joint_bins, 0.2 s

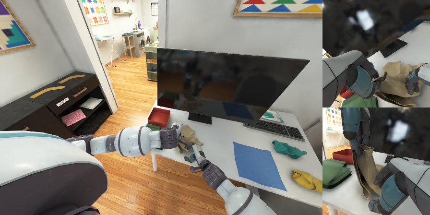R joints 20 41 -58 117 -1 -39 74, 481 17 336, 13 49 -86, 96 16 23, 46, tips 21 25 153, 30 91 155, 6 92 155. L joints 29 42 -55 129 -1 -85 70, 518 112 436, 18 0 -98, -98 -12 -17, 0, tips 24 -53 151, 30 -74 155, 6 -70 153. Torso joints 569. Base. Head 25 43. Camera 101 35 1080, 66 31 -68, 43 -90 0

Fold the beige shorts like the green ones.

130 128 127 131 131 117 127 99 128 128 128 128 128 128 128 128 128 124 138 134 127 136 143 130 0 128 128 128 128 128 128 128 128 128 128 128 128 128 128 128
